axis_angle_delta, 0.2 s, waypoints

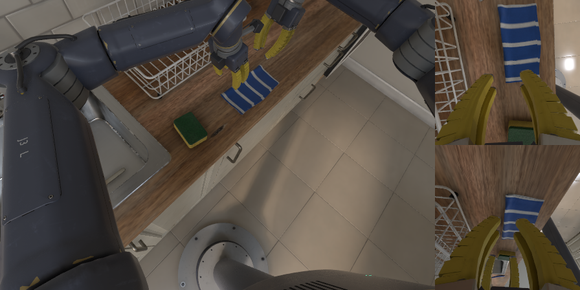R 728 -91 989, -19 24 -95, -78 -63 0, 27. L 626 36 988, 19 -24 -95, -78 -63 0, 48. Camera 176 185 1495, 40 -15 -91, -11 -99 11

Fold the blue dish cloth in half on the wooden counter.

right position: -0.3 -2.1 2.9; gripper: 6.7
left position: -2.1 0.1 2.9; gripper: 8.1
